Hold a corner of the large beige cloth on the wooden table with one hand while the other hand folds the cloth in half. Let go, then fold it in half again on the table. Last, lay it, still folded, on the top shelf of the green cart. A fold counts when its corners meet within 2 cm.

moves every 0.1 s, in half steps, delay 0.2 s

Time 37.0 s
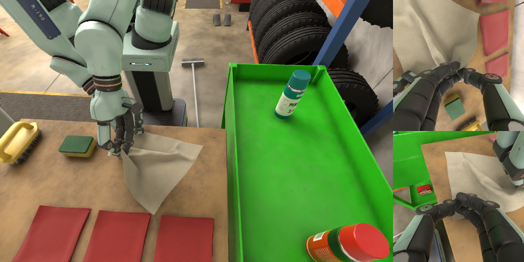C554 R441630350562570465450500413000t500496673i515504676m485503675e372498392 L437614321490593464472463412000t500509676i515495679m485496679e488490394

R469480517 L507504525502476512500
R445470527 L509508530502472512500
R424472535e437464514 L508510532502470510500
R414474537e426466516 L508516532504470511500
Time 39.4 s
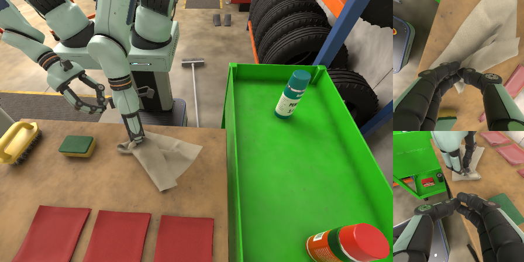C554 R407618366561571465451500413000t500493674i515506677m485506677e343484403 L442630342505595469542470414000t500509676i515495679m485496679e476488391

Rt500504499i500497499m500497499
Rt500515494i500488495m500488495
Rt500524487i500481490m500481490
Rt500519489i500484492m500484492
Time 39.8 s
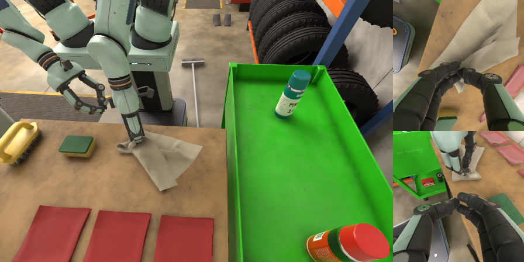C554 R407618366561571465451500413000t500493674i515506677m485506677e343484403 L442630342505595469542470414000t500509676i515495679m485496679e476488391

Rt500512493i500489495m500489495
Rt500506496i500494497m500494497
Rt500500499i500499499m500499499
Rt500496501i500503501m500503501
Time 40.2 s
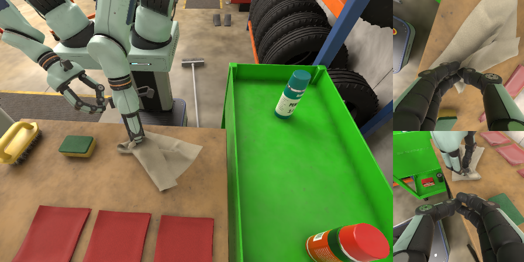C554 R407618366561571465451500413000t500495673i515504677m485504677e343484403 L442630342505595469542470414000t500509676i515495679m485496679e476488391

hold
hold
Lt500474485i500522488m500523487
Rt500503499i500497499m500497499 Lt500483490i500513492m500513491
